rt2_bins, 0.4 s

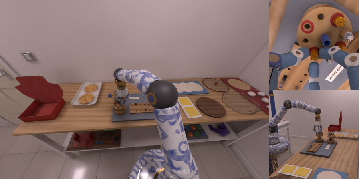R 480 323 138, 1 1 -100, 98 19 2, 19, tips 0 -18 147, 15 9 146, -15 8 146. Base. Camera 23 164 686, 74 11 -66, 15 -99 0

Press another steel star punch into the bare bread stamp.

0 135 111 143 128 129 162 221 128 128 128 128 128 128 128 128 128 128 128 128
